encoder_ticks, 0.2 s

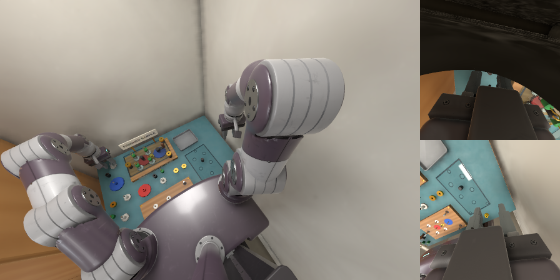R joints 29 -12 13 136 0 43 -12, 249 -296 246, 0 -1 -100, -30 -95 1, 36. L joints 10 53 15 72 0 40 -10, 542 272 42, 0 0 -100, 0 -100 0, 34. Torso joints 705. Base. Camera 0 -37 766, 44 -28 -85, -54 -84 0
2382,1909,2195,3591,2043,2540,1914,36,2161,2651,2221,2862,2050,2505,1934,34,705,0,0,2048

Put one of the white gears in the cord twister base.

2383,1909,2195,3592,2043,2540,1913,36,2160,2670,2228,2853,2050,2487,1935,34,705,0,0,2048
